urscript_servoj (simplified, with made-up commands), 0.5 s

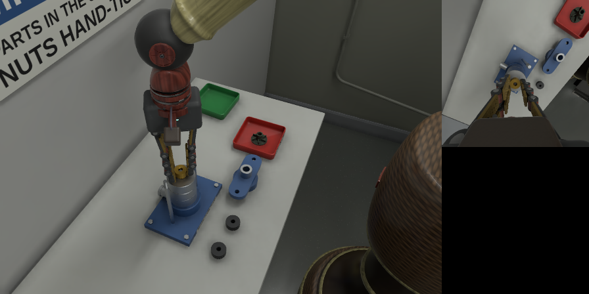R joints -36 23 29 79 0 50 83, 543 380 143, 0 0 -100, -73 -68 0, 23. Torso joints 261. Camera 229 692 670, 39 -56 -73, -82 -57 0
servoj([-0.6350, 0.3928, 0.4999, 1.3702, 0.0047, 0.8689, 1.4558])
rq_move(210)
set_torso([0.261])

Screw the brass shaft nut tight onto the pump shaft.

servoj([-0.6362, 0.3884, 0.5010, 1.3761, 0.0035, 0.8615, 2.6891])
rq_move(219)
